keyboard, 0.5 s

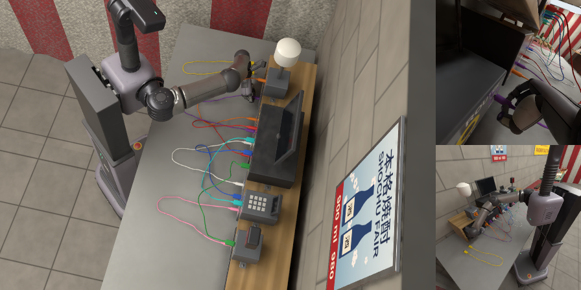R 291 1783 1062, 45 89 -10, -22 0 -98, 1, tips 15 29 90, 15 47 91, 5 38 53, -8 36 47. Base. Camera 1816, 6 91 42, 100 -7 0

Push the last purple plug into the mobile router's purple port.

> w1 x1
